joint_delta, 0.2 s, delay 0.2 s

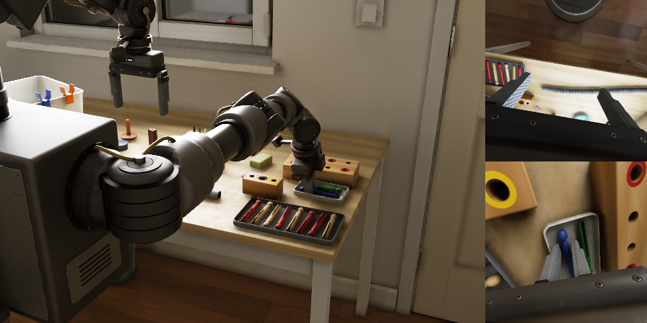R joints 91 1 -143 23 -49 35 -139, 785 -261 21, 29 -4 -96, 96 4 29, 18. L joints 153 -4 -134 100 -30 54 -161, 457 27 312, 0 0 -100, 0 100 0, 110. Torso joints 569. Camera -483 -691 699, 82 41 -41, 44 -90 -1

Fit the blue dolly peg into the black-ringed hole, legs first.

R498498493494504507503482
